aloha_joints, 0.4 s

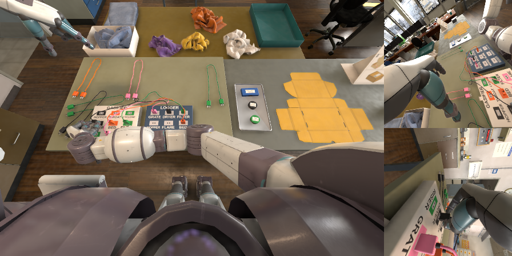R joints 40 -17 -93 85 -23 -65 4, 362 523 76, 80 1 -60, 5 100 8, 9, tips 20 37 153, 23 78 155, 9 56 79. L joints 90 81 -80 98 121 -74 -62, 560 467 347, 0 0 -100, -26 97 0, 85, tips 22 14 152, 22 -129 153, 8 -54 93. Torso joints 563. Base. Head 0 69. Camera 91 -1 697, 36 0 -93, 0 -100 0
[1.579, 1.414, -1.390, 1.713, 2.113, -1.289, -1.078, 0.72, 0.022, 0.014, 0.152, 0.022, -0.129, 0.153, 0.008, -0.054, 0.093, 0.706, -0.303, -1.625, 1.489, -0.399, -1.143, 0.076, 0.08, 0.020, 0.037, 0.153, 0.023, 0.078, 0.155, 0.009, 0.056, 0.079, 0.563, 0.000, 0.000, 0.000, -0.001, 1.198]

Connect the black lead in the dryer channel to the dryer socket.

[1.579, 1.414, -1.389, 1.713, 2.113, -1.290, -1.078, 0.72, 0.021, 0.014, 0.152, 0.023, -0.130, 0.153, 0.008, -0.054, 0.094, 0.742, -0.309, -1.597, 1.516, -0.287, -1.162, -0.015, 0.10, 0.020, 0.035, 0.153, 0.024, 0.080, 0.155, 0.009, 0.056, 0.079, 0.563, 0.000, 0.000, 0.000, -0.001, 1.198]
